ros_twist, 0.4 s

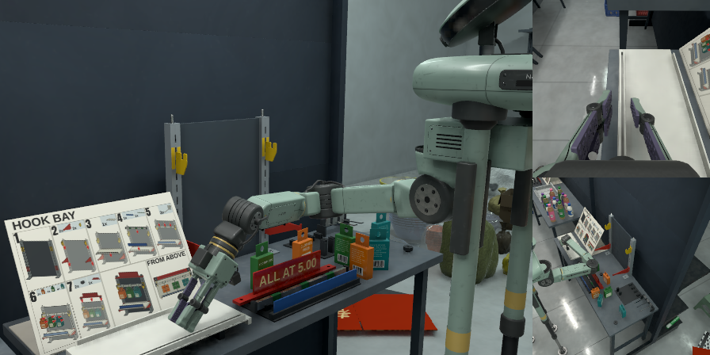R 513 499 89, 0 67 -74, 100 0 0, 30. Base. Camera -328 1067 575, 71 -68 -19, -69 -72 0

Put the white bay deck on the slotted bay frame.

twist: {linear: {x: 0.003, y: 0.000, z: -0.040}, angular: {x: 0.02, y: 0.01, z: -0.02}}
gripper: {position: 0.030}
cmd_vel: {linear: {x: 0.000, y: 0.000}, angular: {z: 0.000}}
